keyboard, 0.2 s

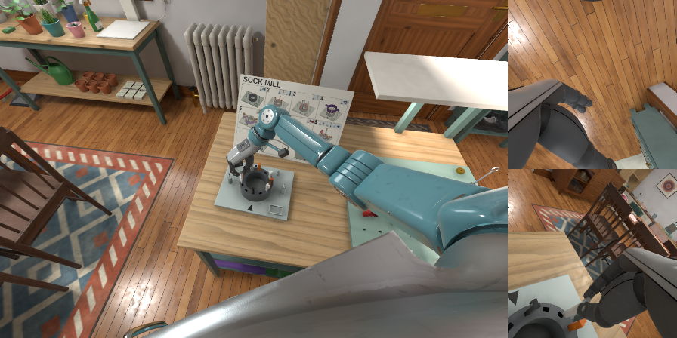R -45 594 417, -3 100 -1, -96 -4 -29, 0, tips 15 36 124, 16 58 125, 7 44 64. L -254 787 -476, 15 25 -96, 18 -96 -22, 96, tips 15 12 123, 21 -106 124, 4 -106 125. Base. Head -21 54. Camera 1505, 0 81 59, 100 0 0

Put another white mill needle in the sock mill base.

R> f2 s1 x1 middle 0 1 -1
